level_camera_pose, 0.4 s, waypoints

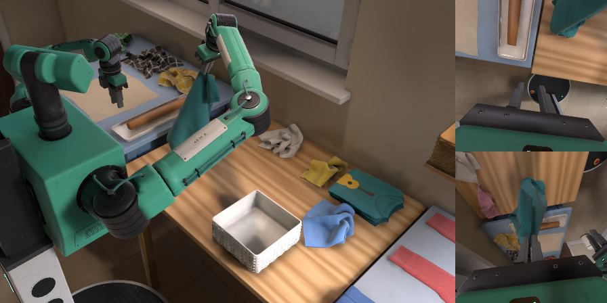R -78 733 1379, -30 90 32, -73 0 -68, 4. L -393 841 1343, 0 100 0, 67 0 -74, 30. Base. Camera 1114, 0 62 78, 100 0 0
R480683595470590532427500432004 L402710586500600500567500426030 B500500500

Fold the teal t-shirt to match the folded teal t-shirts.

R490698586472592529427499432006 L405711584
